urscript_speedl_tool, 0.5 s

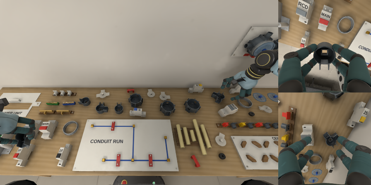R 479 488 385, -2 99 10, -34 -10 94, 57, tips 19 -37 131, 19 37 131, -19 37 131, -19 -37 131. L -435 453 150, 0 100 1, 94 0 34, 32, tips 19 24 131, 19 -24 131, -19 -23 131, -19 23 131. Base. Head 0 52. Camera 1476, 0 79 61, 100 0 0

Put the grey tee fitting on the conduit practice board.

speedl(in_tool([-0.024, 0.043, 0.073, -0.01, -0.02, 0.12]), a=5) # right
rq_move(123) # right
set_thumb([0.000, 0.000, 0.000]) # right
set_index([0.000, 0.000, 0.000]) # right
set_middle([0.000, 0.000, 0.000]) # right
set_ring([0.000, 0.000, 0.000]) # right
speedl(in_tool([0.027, 0.005, -0.069, 0.01, 0.01, -0.65]), a=5) # left
rq_move(217) # left
set_thumb([0.000, 0.000, 0.000]) # left
set_index([0.000, 0.000, 0.000]) # left
set_middle([0.000, 0.000, 0.000]) # left
set_ring([0.000, 0.000, 0.000]) # left
set_base([0.000, 0.000, 0.000])
set_head([0.00, 0.00])
